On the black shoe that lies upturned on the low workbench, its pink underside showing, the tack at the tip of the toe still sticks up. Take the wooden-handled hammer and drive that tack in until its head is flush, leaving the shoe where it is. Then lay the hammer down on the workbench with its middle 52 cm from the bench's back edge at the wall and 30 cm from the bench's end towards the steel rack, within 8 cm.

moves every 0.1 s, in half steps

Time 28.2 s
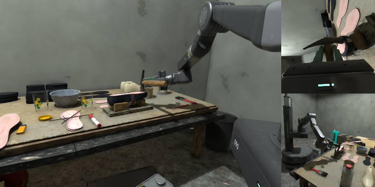C513 R506536484402519511517597481029e568463408

R502394494
R502432496
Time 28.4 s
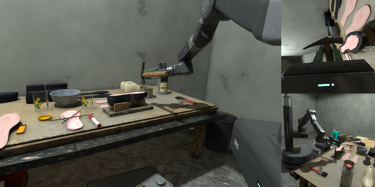C513 R506525484403520512517597482029e568453406

hold
R500500498
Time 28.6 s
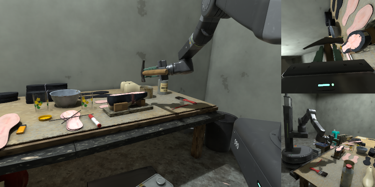C513 R506524484403519511517597482029e568451405

hold
R502498500500500500500
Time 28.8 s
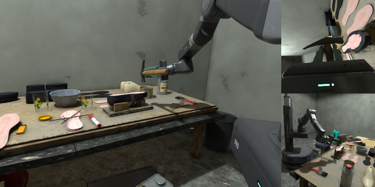C513 R506524484403519511517597482029e568451405

R508500506502502492500
R515506513503504484500
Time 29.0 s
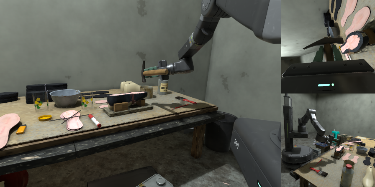C513 R507525485404524512521596482029e568450405

R521508521505508476500
R527512527507510470500
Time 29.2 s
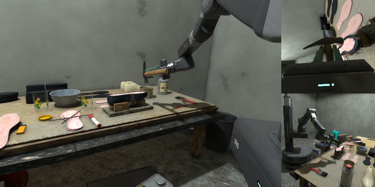C513 R510526488407533516530594483029e568448404

R531510531509510468500
R531512531509510468500
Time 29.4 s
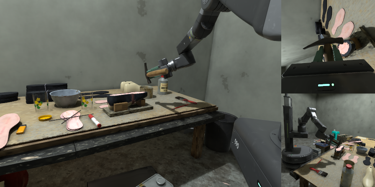C513 R513528491412544520541590485029e567446403

R531512531509510468500
R531510531509510466500
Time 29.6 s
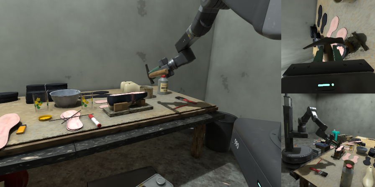C513 R517529495419554525552584486029e566444402

R531512531509512466500
R531510531509512468500
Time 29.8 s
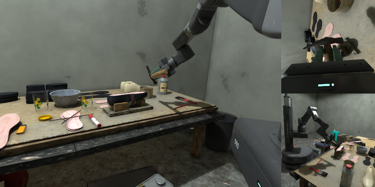C513 R520531498428563530562577485029e564442401

R533510531507510468500
R535508533507510466500
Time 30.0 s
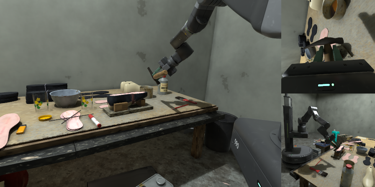C513 R524532502438571533570569485029e562442401

R533508531509510466500
R533508531509510466500
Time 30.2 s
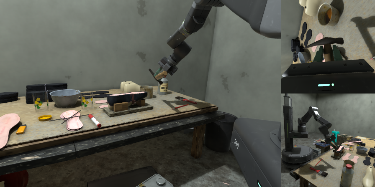C513 R528534505449577538578560484029e560442401

R535508531509510466500
R535508531509512468500
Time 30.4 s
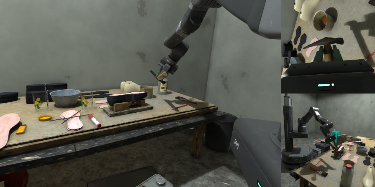C513 R532535509461582542585550482028e557443401

R535510529509512468500
R531516529509510466500
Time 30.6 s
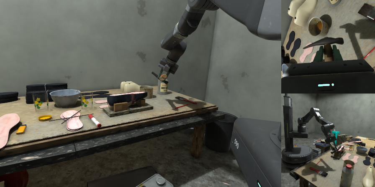C513 R535536512473585545590540480028e555445401

R529528527509510466500
R529544525509510466500
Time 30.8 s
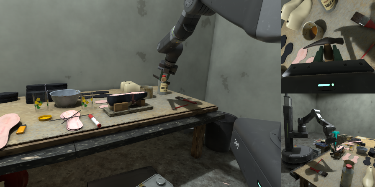C513 R538540515486586549593528477028e552449402

R527558521509510466500
R527568519509510466500
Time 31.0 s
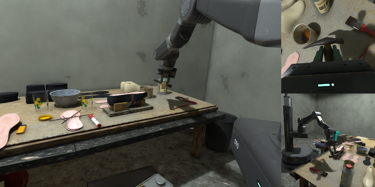C513 R541547518499586551595517475028e550456403

R527572517509510468500
R525574517509510468500
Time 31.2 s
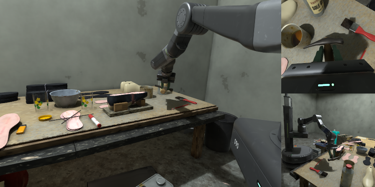C513 R544555520511584553596506471028e547465405

R523580515509510472500
R516582511507506478500
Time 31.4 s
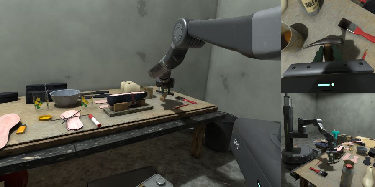C513 R546565521521581555595497468028e545477406

R510562504504504488500
R504538500
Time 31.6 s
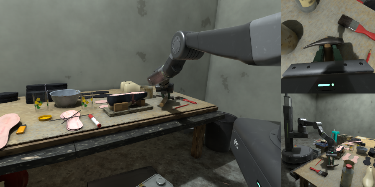C513 R547571522525580555594494467028e545488406

R500518498
R500514498500500498525
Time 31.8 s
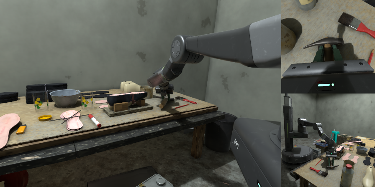C513 R547573522525580555594494467028e545491406

hold
hold
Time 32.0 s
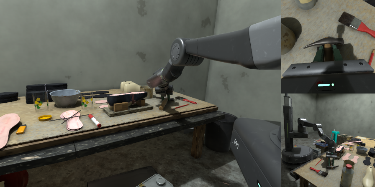C513 R547573522525579555594493467037e545494405

hold
hold
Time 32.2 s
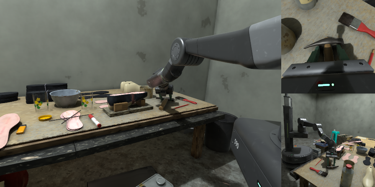C513 R547573522525579555594493467053e545493405

hold
hold
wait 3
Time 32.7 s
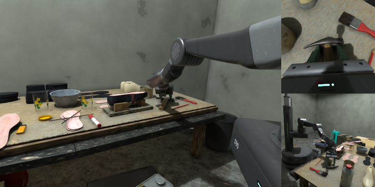C513 R547574522525580555594493467053e545494405

R502498496
hold
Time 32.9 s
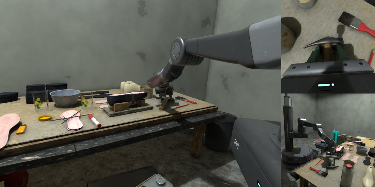C513 R547574522525580555594493467053e545493405

hold
hold
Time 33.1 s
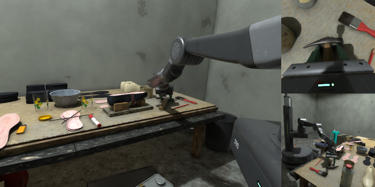C513 R547574522525580555594493467053e545493405

R500476496
R502452492500500502540
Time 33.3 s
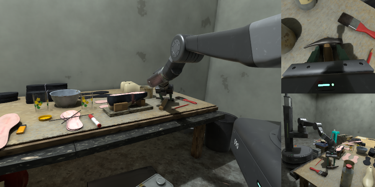C513 R547571522525580555594493467053e545491406

R503430484502500502540
R507422474500500500540
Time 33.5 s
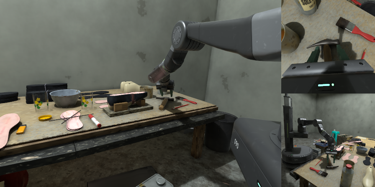C513 R548563520525579556594494467053e545479406

R509416464500500500540
R510420456500500500540
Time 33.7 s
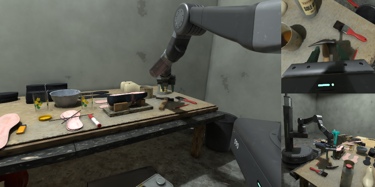C513 R548554515525579556594494467053e545466404

R512424452500500500540
R512426450498500500540
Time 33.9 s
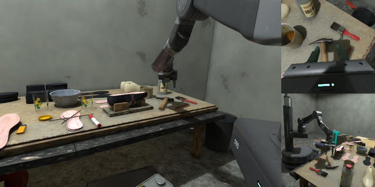C513 R550546510525579556594494467059e546454402

R514426447498500500540
R512428450500500500540
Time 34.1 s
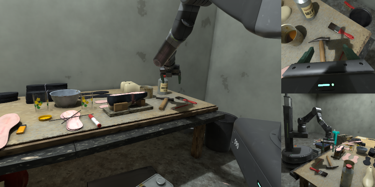C513 R551538504525579556594494467093e547443398

R511442460
R507462472
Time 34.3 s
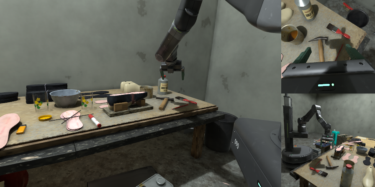C513 R552533501525579556594494467110e548435394

R503482486
R502492494
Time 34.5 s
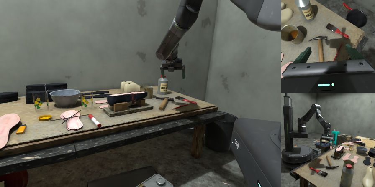C513 R552531500525579556594494467110e549432393

hold
hold
R500498500
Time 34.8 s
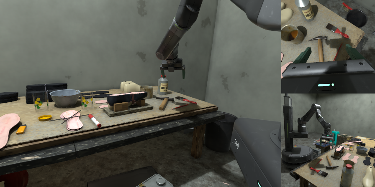C513 R552531499525579556594494467110e549432393

hold
hold
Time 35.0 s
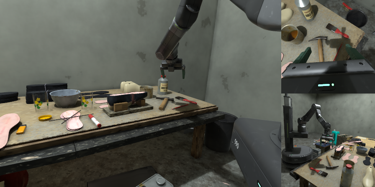C513 R552531500525579555594494467110e549432393

hold
hold
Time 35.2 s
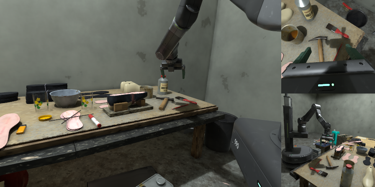C513 R552531500525579555594493467110e549432393

hold
hold
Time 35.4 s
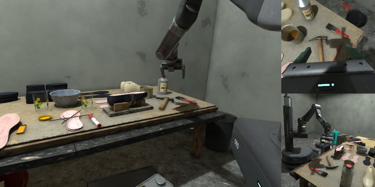C513 R552531500525579555594493467110e549432393

hold
hold
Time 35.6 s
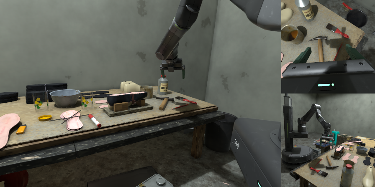C513 R552531500525579555594493467110e549432393

done
